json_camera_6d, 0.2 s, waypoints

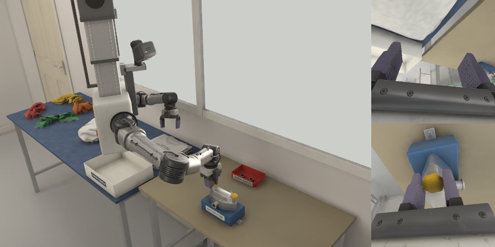R 125 290 1717, 6 89 44, 74 -34 58, 31. L -96 16 2185, 0 99 12, 91 5 -42, 94. Base. Camera 1173, -6 -89 -45
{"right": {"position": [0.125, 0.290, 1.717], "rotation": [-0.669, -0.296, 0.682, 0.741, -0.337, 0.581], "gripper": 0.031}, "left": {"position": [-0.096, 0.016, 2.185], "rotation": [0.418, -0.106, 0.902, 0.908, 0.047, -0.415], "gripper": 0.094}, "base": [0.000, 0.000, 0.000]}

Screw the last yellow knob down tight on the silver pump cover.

{"right": {"position": [0.125, 0.290, 1.717], "rotation": [-0.629, -0.313, 0.711, 0.775, -0.321, 0.544], "gripper": 0.020}, "left": {"position": [-0.096, 0.016, 2.184], "rotation": [0.418, -0.106, 0.902, 0.908, 0.047, -0.415], "gripper": 0.094}, "base": [0.000, 0.000, 0.000]}
